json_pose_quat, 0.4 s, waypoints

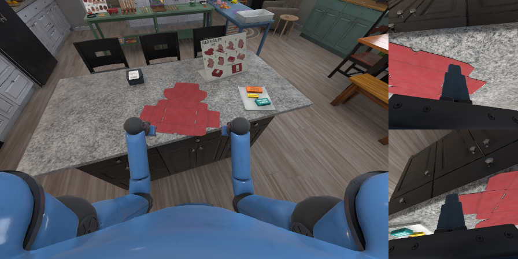R 511 -185 1129, 42 0 -91, 0 100 0, 0. L 511 245 1129, 42 0 -91, 0 100 0, 0. Base. Head 0 55. Camera 103 0 1758, 57 0 -82, 0 -100 0
{"right": {"position": [0.511, -0.185, 1.129], "rotation": [0.215, 0.000, 0.977, 0.001], "gripper": 0.000}, "left": {"position": [0.511, 0.245, 1.129], "rotation": [0.216, 0.000, 0.977, 0.000], "gripper": 0.000}, "base": [0.000, 0.000, 0.000], "head": [0.001, 0.961]}

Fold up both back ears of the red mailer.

{"right": {"position": [0.511, -0.185, 1.130]}, "left": {"position": [0.511, 0.245, 1.130]}, "base": [0.009, 0.010, -0.008]}
